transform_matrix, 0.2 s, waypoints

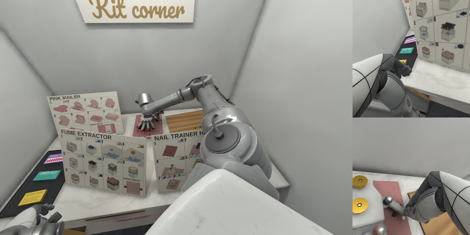R 630 -530 69, 0 1 -100, 8 -100 -1, 0, tips 17 43 134, 18 54 135, 7 48 68, -11 46 61. L 470 133 132, 0 0 -100, -100 0 0, 104, tips 9 10 133, 25 -112 135, 6 -113 135, -11 -113 131. Base. Head -53 41. Camera 107 -70 659, 45 -60 -66, -79 -61 0
right matrix: 0.997 0.078 -0.002 0.630 0.078 -0.997 0.005 -0.530 -0.001 -0.005 -1.000 0.069; gripper: 0.000; thumb: 0.017 0.043 0.134; index: 0.018 0.054 0.135; middle: 0.007 0.048 0.068; ring: -0.011 0.046 0.061
left matrix: 0.000 -1.000 -0.003 0.470 -1.000 0.000 0.003 0.133 -0.003 0.003 -1.000 0.132; gripper: 0.104; thumb: 0.009 0.010 0.133; index: 0.025 -0.112 0.135; middle: 0.006 -0.113 0.135; ring: -0.011 -0.113 0.131
base: 0.000 0.000 0.000
head: -0.919 0.720

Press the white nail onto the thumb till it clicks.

right matrix: 0.997 0.078 -0.001 0.629 0.078 -0.997 0.003 -0.528 -0.001 -0.004 -1.000 0.095; thumb: 0.018 0.047 0.134; index: 0.019 0.053 0.135; middle: 0.007 0.048 0.071; ring: -0.011 0.045 0.063
left matrix: 0.000 -1.000 -0.003 0.469 -1.000 0.000 0.002 0.134 -0.002 0.003 -1.000 0.133
head: -0.917 0.721
